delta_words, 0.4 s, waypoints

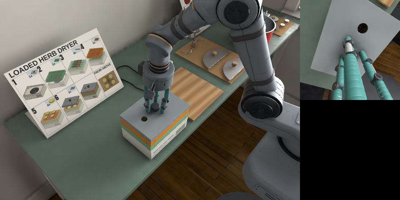R 17 726 619, -4 100 2, 90 3 44, 46. Base. Camera 888, 0 74 67, 100 0 0

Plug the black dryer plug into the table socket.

R left 3 up 38 away 22 cw 7 tipleft 1 B500500500
